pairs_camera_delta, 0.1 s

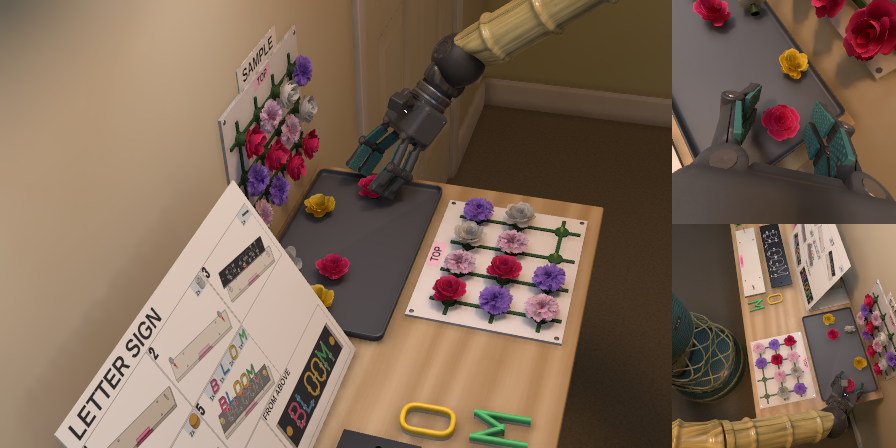R 61 -79 1576, -58 78 22, -45 -53 72, 66. Base. Camera 963, -5 -78 -62

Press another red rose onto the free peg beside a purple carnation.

position x=-4 y=+4 z=+1 rotation rx=+0.0 ry=+0.0 rz=+0.2 | base forward=+0 left=+0 turn_left=+0.0
